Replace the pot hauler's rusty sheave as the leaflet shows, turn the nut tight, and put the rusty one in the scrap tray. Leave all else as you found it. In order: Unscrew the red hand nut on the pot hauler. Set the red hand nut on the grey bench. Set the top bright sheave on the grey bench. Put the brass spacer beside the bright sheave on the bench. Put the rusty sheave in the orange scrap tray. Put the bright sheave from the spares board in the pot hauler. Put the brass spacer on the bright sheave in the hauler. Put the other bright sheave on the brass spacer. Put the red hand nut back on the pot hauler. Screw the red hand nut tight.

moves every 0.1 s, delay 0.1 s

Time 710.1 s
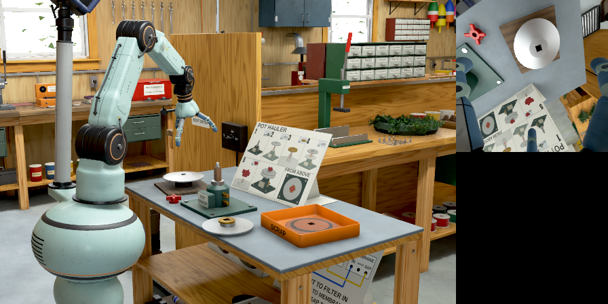C512 R459598798509597522541476588142t500400635i586550635m414550635e426503709

R482538527489500505500
R489541517490500504500
R494539509492500504500
R498529503496500502500
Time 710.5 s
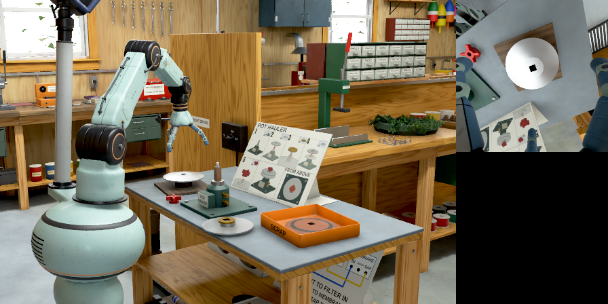C512 R451613809502600504543496590142t500400635i586550635m414550635e427519729

R500518500
hold
R500502500
hold
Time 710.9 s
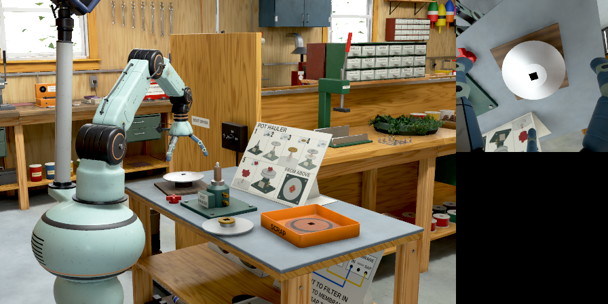C512 R450622810500600500543500590142t500400635i586550635m414550635e429524733

hold
R501508500500502500500
R502518501500504500500
R503531502500506500500
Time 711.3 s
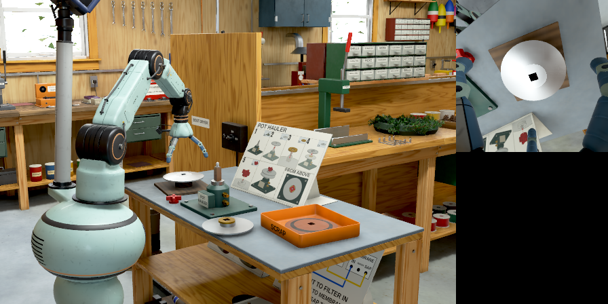C512 R451624810500600500544500590142t500400635i586550635m414550635e429525734

R503541502500507500500
R502542501500506500500
R501535501500503500500
R500525501500501500500
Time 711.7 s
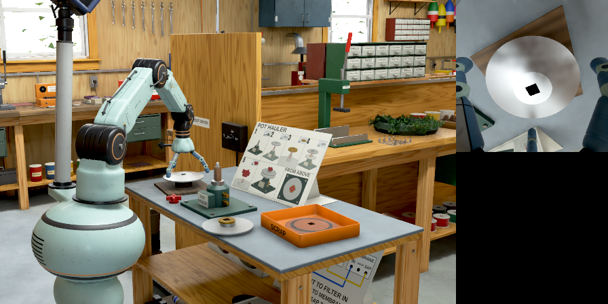C512 R452641811500600500552500585142t500400635i586550635m414550635e431533739

R500516500
R500508500
R500502500
hold
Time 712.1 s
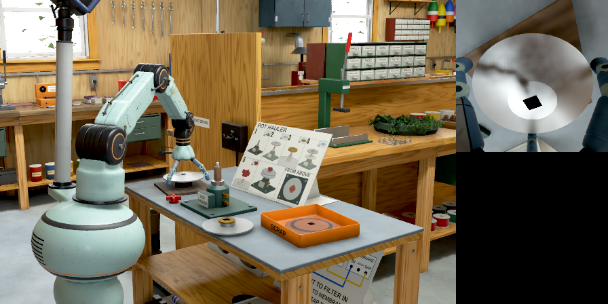C512 R452647811500600500552500585142t500400635i586550635m414550635e432537741

Rt500505504i496498504m504498504
hold
Rt500505504i496498504m504497504
Rt500505503i494497504m505497504
Rt500505503i498499501m502499501
